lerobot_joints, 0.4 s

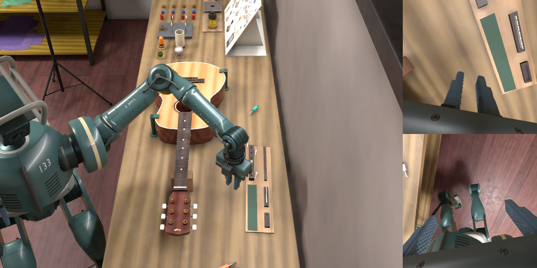R joints 155 34 -111 98 -36 102 -120, 324 -140 1132, 0 0 -100, 0 -100 0, 110. L joints -1 125 -23 86 -51 73 94, 340 587 902, -2 0 -100, 93 36 -2, 21. Torso joints 245. Base. Camera 1218 15 2132, -64 34 -69, 48 88 -2
{"right_j1.pos": 155.2, "right_j2.pos": 33.7, "right_j3.pos": -110.9, "right_j4.pos": 98.1, "right_j5.pos": -35.8, "right_j6.pos": 102.1, "right_j7.pos": -119.9, "right_grip.pos": 100, "left_j1.pos": -1.3, "left_j2.pos": 125.0, "left_j3.pos": -23.5, "left_j4.pos": 86.4, "left_j5.pos": -51.4, "left_j6.pos": 73.0, "left_j7.pos": 94.3, "left_grip.pos": 19, "t1.pos": 245.0, "forward.pos": 0.0, "left.pos": 0.0, "turn_left.pos": 0.0}

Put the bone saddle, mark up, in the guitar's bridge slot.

{"right_j1.pos": 155.3, "right_j2.pos": 33.7, "right_j3.pos": -110.9, "right_j4.pos": 98.2, "right_j5.pos": -35.7, "right_j6.pos": 102.1, "right_j7.pos": -119.8, "right_grip.pos": 100, "left_j1.pos": -29.9, "left_j2.pos": 120.7, "left_j3.pos": -8.6, "left_j4.pos": 56.8, "left_j5.pos": -43.9, "left_j6.pos": 75.2, "left_j7.pos": 105.5, "left_grip.pos": 19, "t1.pos": 244.9, "forward.pos": -0.1, "left.pos": 0.0, "turn_left.pos": 0.0}
